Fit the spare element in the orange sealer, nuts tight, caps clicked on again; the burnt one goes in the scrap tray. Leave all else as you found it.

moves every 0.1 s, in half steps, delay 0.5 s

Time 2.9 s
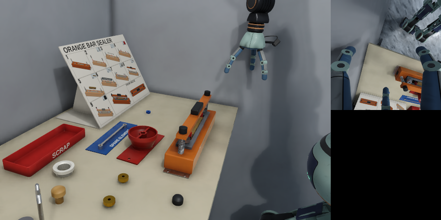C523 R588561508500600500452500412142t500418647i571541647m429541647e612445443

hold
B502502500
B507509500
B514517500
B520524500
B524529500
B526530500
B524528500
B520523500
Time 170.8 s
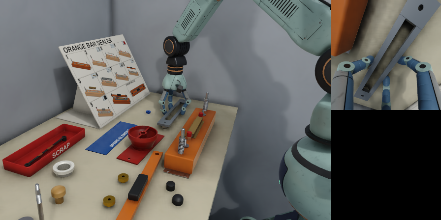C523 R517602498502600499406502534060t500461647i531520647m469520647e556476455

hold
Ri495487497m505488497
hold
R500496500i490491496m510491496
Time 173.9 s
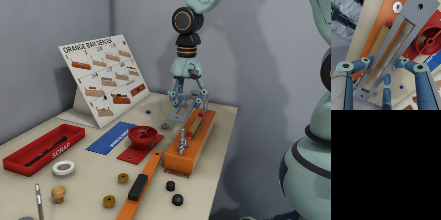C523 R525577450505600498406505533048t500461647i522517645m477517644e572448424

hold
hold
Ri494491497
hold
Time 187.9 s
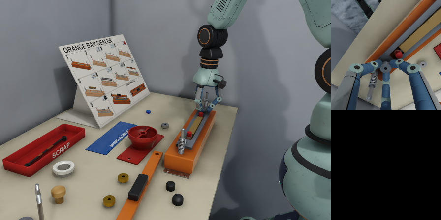C523 R543589475500600500402500518020t500481647i515509646m484509647e572453438

Rt500502499i497498499m503498499
Rt500499500i501501500m499501500
Rt500497500i503502500m497502500
Rt500495500i504502500m496502500
Rt500489500i510506500m490506500
Rt500492500i508504500m492504500
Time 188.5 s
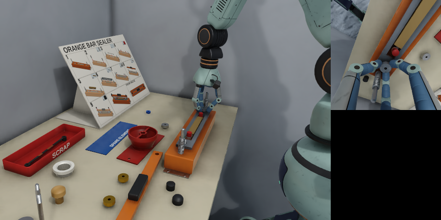C523 R543589475500600500405500533022t500481647i516509647m484510647e572453438

hold
hold
hold
hold
hold
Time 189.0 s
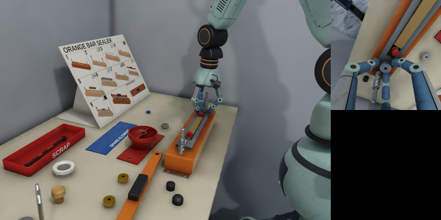C523 R543589475500600500405500532038t500472647i522513647m477513647e572453438

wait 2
R501500502
R503498516
R502498529499500498500
R485498535
R465500527
R456502477
R462500433
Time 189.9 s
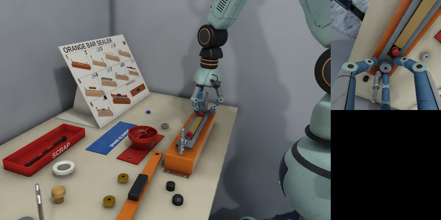C523 R543589475500600500405500532044t500470647i526515647m474515647e572453438

R497500431
R529498475t500514497
R545500525t500505499
R531500553t500501500
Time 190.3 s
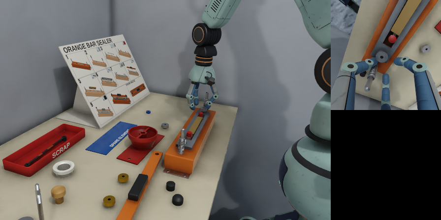C523 R539589481501600500405501532045t500469647i526515647m474515647e571455441

R497502552
R469502532t500499500
R456500477
R462498433
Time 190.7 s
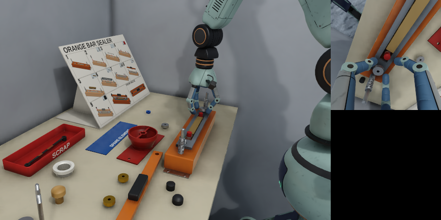C523 R541588472501600500405501532044t500471646i526515647m474515647e571453436

R495500432
R530500477t500513498
R545502525t500504499
R532500555t500501500
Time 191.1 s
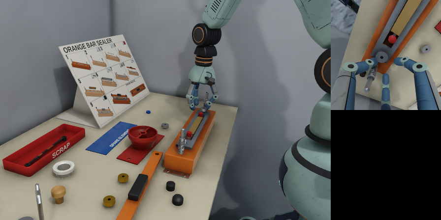C523 R539589481501600500405501532045t500469647i526515647m474515647e571455441

R497500552t500499500
R469500532
R458502477
R462500433
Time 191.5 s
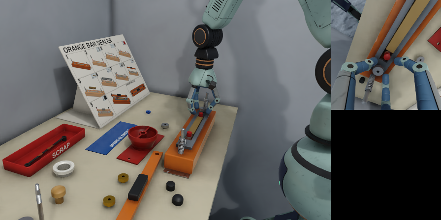C523 R541589472501600500405501532044t500471646i526515647m474515647e571453436

R495500432
R530498477t500514498
R545500525t500505499
R529500553t500501500
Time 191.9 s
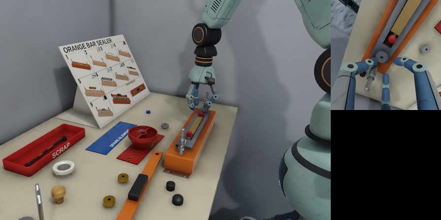C523 R539589481501600500405501532045t500469647i526515647m474515647e571455441

R497502552t500498500
R469502532
R458500477t500499500
R461500431
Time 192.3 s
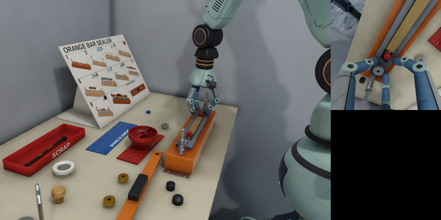C523 R541589472501600500405501532043t500471646i526515647m474515647e571453436

R495500432t500508499
R531498479t500514498
R545500527t500504499
R531500553
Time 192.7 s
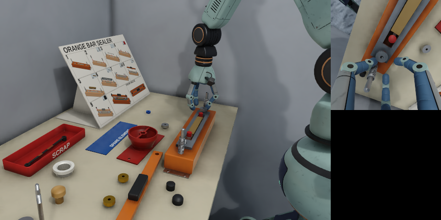C523 R539589481501600500405501532045t500468647i526515647m474515647e570456441

R497502552t500499500
R469502532t500499500
R456500477
R462500433
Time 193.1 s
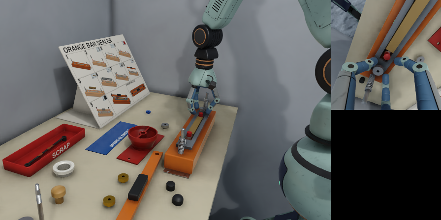C523 R541589472501600500405501532043t500471647i526515647m474515647e571453436

R497500431
R530498477t500514498
R545500525t500505499
R531500553t500501500
